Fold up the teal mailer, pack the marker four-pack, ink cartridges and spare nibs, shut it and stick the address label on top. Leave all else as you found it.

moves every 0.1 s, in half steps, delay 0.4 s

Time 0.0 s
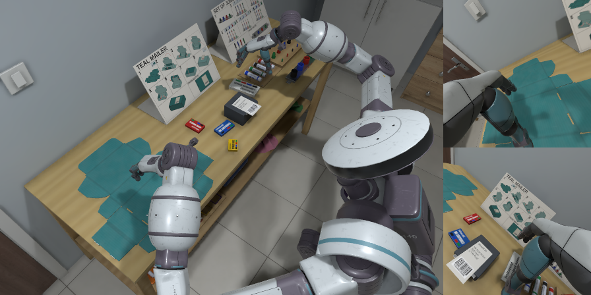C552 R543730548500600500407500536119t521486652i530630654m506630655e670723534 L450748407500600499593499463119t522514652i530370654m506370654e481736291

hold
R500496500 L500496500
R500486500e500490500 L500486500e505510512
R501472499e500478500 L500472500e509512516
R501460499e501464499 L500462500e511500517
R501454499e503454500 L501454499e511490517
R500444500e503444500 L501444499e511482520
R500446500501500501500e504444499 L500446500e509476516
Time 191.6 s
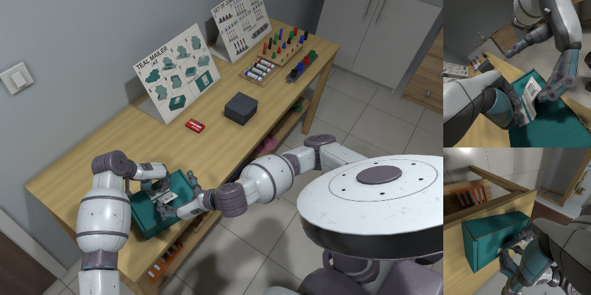C552 R468746398446528580437549440119t521487652i534630654m509630654e598739437 L448761406500600500419500442016t521460653i530424654m506424654e436724286

L498518499
Rm500499499
Lt499503501
hold
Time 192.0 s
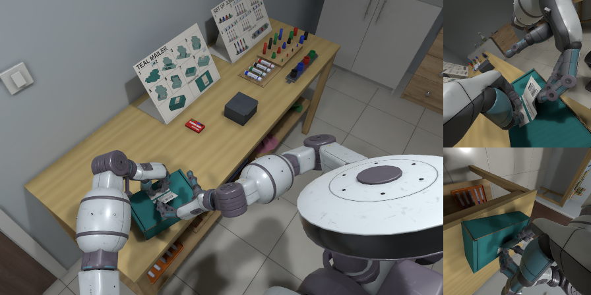C552 R468746397446528580437549440119t521487652i534630654m509631655e598739437 L448761406500600500419500442015t521460653i530424654m506424654e436724286

Rm499500500
Lm499500500
R501498498 Li500499501
R503496495 L497518501
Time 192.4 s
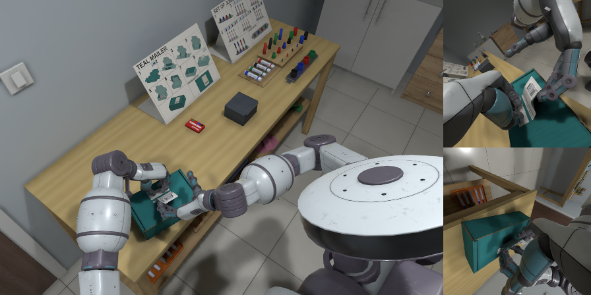C552 R468746397446528580437550440119t521487652i534630654m509630654e598739437 L448761406499600500419499442015t521460653i530424654m506424654e436724286

R504494493 Lm500500501
R504494493m501501500 Lt499504501
R503494495 Lm501500500
R503496495 Li500498500
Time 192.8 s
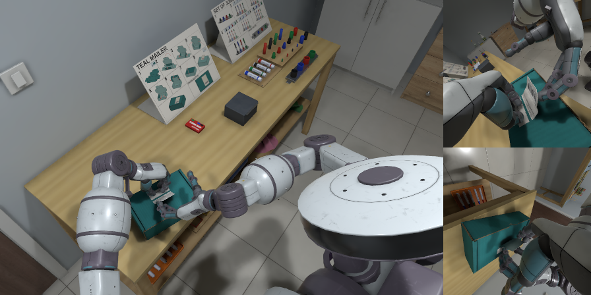C552 R468746397446528580437550440119t521487652i534629654m508630654e598739437 L448761406500600499419499442015t521460653i530425655m505424654e436724286

R503496495
R504496493 Lt498504501i500498500
R504494493
R503494495
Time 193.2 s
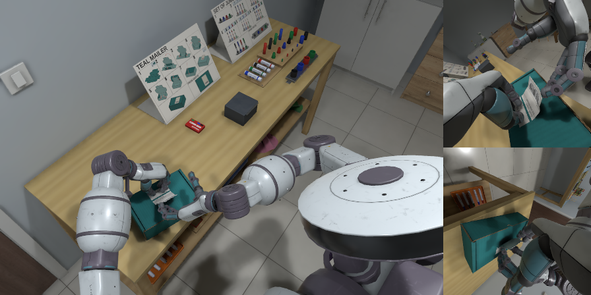C552 R469744395446528580437549440119t521487652i534629654m509630654e598739436 L448761406500600500419500442015t522460653i530425655m506424654e436724286

R502496496
Lt498505501
R499502502 Lm499499500
hold
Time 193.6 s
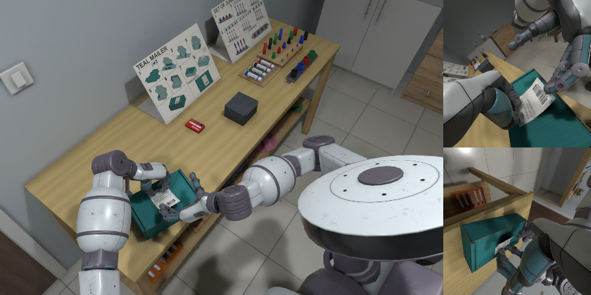C552 R471743393446528579437549440119t521487652i534629654m509631654e597739436 L448761406500600499419499442015t522460653i530424654m506424654e436724286

Li500498501
Lm500500501
hold
R496504503 Lt498505501
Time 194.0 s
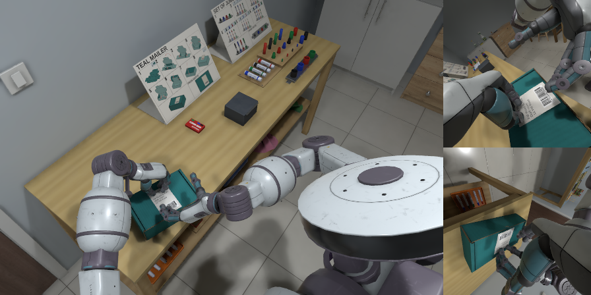C552 R471742393446528580437549440119t521487652i534629654m509631654e597740436 L448761406499600499419499442015t522460653i530424654m505424654e436724286

Lt498505501
R496502503
hold
Lm501499500
Lt497505501
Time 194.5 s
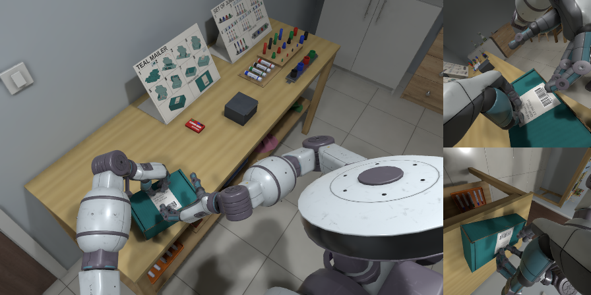C552 R471743393446528580437549440119t521487652i534630654m509631654e597740436 L448761406500600500419500442016t522460653i530424655m505424655e436724286

hold
Lt497506501
hold
Lm499500500
hold
hold
Li500497500
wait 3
Li500499500
Lt497506502
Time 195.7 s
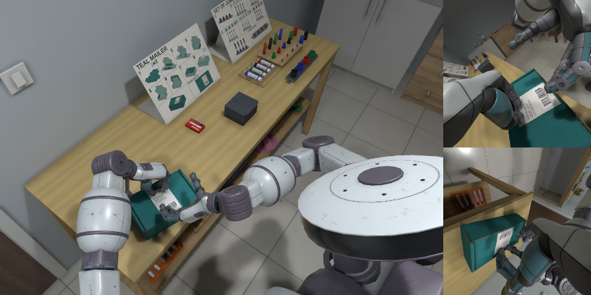C552 R471743393446528580437549440119t521487652i534629654m509631654e597740436 L448761406500600500419500442016t521460653i530423655m505424654e436724286

Li500500501m501500501
hold
Li500502500
Lm500500499
Li500502499
Lt497506501
Lt497507500
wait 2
Li500499500
